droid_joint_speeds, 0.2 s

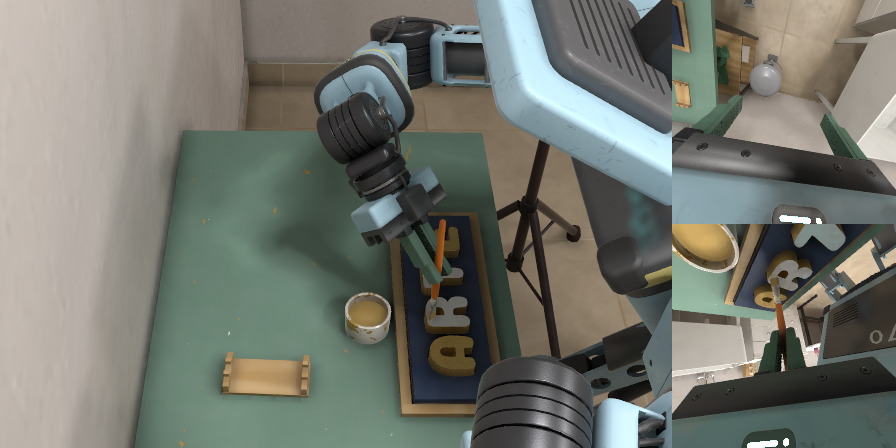R joints 108 27 -67 109 -61 81 128, 364 11 131, -51 52 -69, -72 -70 1, 9. L joints 35 123 19 94 125 -105 14, 395 478 330, 0 0 -100, 0 100 0, 110. Torso joints 299. Base. Camera 525 749 1016, -3 -68 -73, -100 2 2

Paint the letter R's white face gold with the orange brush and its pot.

[0.00, 0.01, 0.00, 0.01, 0.00, 0.00, 0.00, 1.00, 0.00, 0.00, 0.00, 0.00, 0.00, 0.00, 0.00, 0.00, 0.000, 0.000, 0.000, 0.00]
